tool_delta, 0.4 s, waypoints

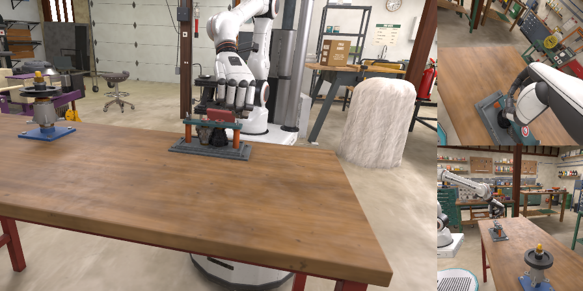R 70 220 835, -1 100 0, 30 0 -95, 1, tips 25 50 154, 26 81 157, 9 63 92, -14 60 82, -31 59 74. Base. Camera 334, 2 35 94, 100 -5 0

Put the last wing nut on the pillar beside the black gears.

R500499506497492500499t500503498i501496498m500500499r500500500l500500499 B500500500
